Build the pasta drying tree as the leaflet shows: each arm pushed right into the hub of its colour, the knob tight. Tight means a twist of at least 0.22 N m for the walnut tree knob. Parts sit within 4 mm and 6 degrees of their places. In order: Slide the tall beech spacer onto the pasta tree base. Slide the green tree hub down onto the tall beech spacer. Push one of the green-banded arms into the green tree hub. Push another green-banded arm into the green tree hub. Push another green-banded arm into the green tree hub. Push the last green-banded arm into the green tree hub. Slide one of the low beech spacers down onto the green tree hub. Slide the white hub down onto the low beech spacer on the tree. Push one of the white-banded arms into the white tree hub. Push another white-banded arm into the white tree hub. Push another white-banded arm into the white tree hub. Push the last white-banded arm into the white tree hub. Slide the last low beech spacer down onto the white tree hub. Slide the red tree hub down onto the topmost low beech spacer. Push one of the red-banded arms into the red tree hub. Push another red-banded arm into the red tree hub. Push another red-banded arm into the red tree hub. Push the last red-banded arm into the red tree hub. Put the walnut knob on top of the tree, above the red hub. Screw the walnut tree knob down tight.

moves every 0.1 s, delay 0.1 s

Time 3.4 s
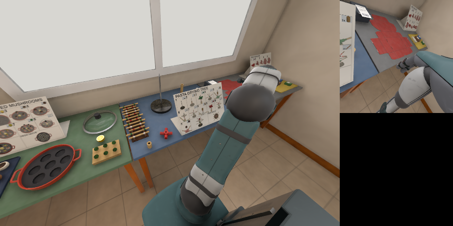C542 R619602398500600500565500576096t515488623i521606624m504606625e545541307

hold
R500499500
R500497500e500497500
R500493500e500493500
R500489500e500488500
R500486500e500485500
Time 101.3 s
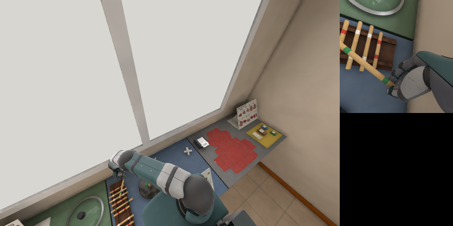C542 R398761342551585512415552493007t515535624i524558625m507557625e445632316

R504482498502463496500
R505482498502463496500
R505482499502462496500
R505482499502462497500
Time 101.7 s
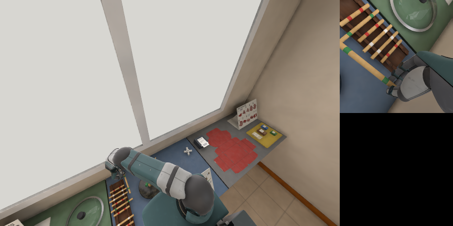C542 R399754342541582540432557453007t515535624i524558625m507557625e444623314

R505482499502463497500
R506483500501466497500
R507487500501472497500
R510496499500482498500
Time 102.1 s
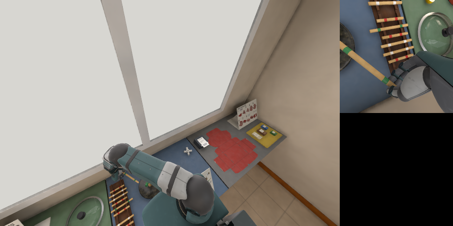C542 R401746343518579558466560428007t515535624i524558625m507557625e443614314

R512503498500492499500
R509504498
hold
hold
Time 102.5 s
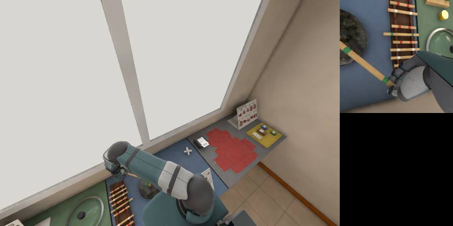C542 R404747342512579560475561425007t515535624i524558625m507557625e443612314

hold
R501500500
R502500499
R503499499t502511497
R503500499
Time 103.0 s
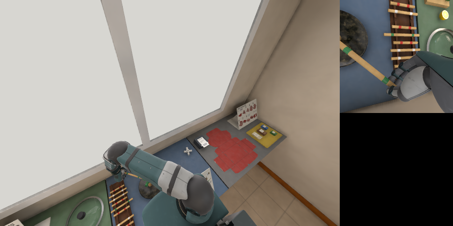C542 R405747342512579560475561425007t515535624i524558625m507557625e443612314

R504500500
R505501499
hold
hold
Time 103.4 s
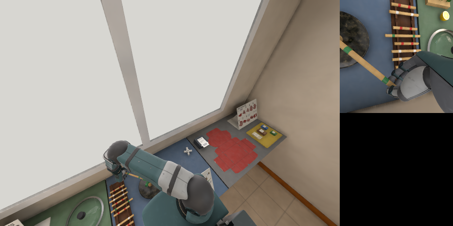C542 R406747341512579560475561425007t516535624i524558625m507557625e443611314

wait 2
R506500501500501500500
R512501501500502500500
R515502501500504500500
R515502501500504500500
